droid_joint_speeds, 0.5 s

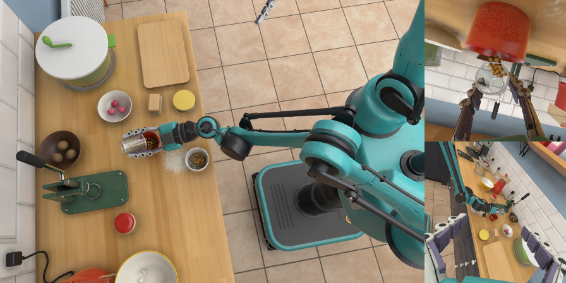R joints 64 22 127 63 109 54, 409 -454 363, 61 67 -43, 79 -47 40, 116. L joints -39 78 144 -70 40 -78, 775 -233 89, 97 -2 -23, -8 89 -45, 49. Torso joints 305. Camera 568 79 1015, -5 -29 -96, -98 17 0

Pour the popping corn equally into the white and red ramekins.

[0.00, 0.00, 0.00, 0.00, 0.00, 0.00, 0.00, -0.01, 0.03, 0.02, -0.09, 0.00, 0.04, 0.65, 0.000]
